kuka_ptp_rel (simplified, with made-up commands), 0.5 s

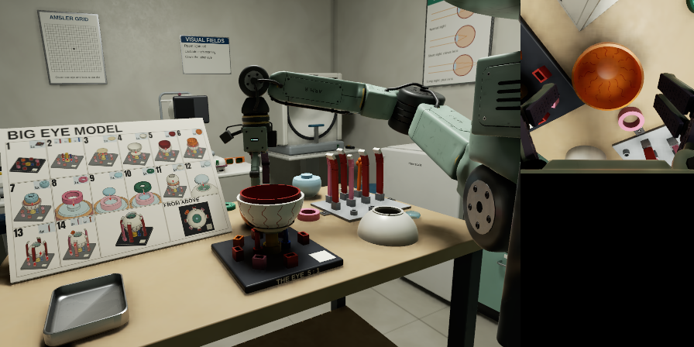R joints 24 107 -77 96 -72 101 6, 673 227 95, 0 0 -100, 94 -35 0, 114. Torso joints 580. Base. Camera -59 412 282, 95 -25 -20, -26 -96 -4

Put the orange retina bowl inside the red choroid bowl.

PTP_REL {A1 0.15, A2 -0.38, A3 -0.29, A4 0.43, A5 -0.34, A6 -0.34, A7 -0.15}
